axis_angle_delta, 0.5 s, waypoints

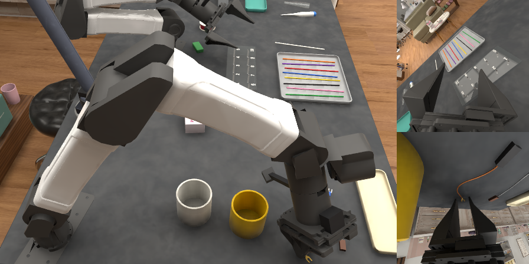R 507 -201 14, 38 -34 -86, 67 75 1, 25. L 279 304 117, 88 -6 -47, -37 -70 -61, 75. Camera 408 -547 622, -19 67 -72, 96 28 1

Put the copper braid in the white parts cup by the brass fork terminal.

right position: -0.1 -0.1 0.0; rotation: -0.96 0.10 0.25 0.4; gripper: 0.0
left position: 0.0 0.0 0.0
